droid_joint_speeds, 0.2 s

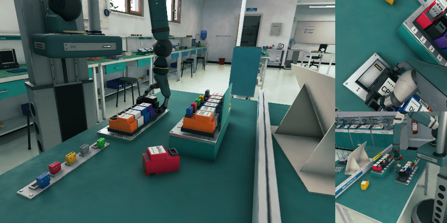R joints -43 47 124 13 21, 278 237 852, -61 -26 -75, 71 26 -66, 69, tips 15 5 124, 21 89 125, 4 90 125. Torso joints 743. Base. Camera 944 -352 1128, -65 68 -34, 71 70 3

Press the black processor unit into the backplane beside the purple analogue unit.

[0.02, 0.07, -0.07, 0.00, -0.02, 0.43, 0.000, 0.000, 0.000, 0.000, 0.000, 0.000, 0.000, 0.000, 0.000, 0.000, 0.000, 0.000, 0.00]
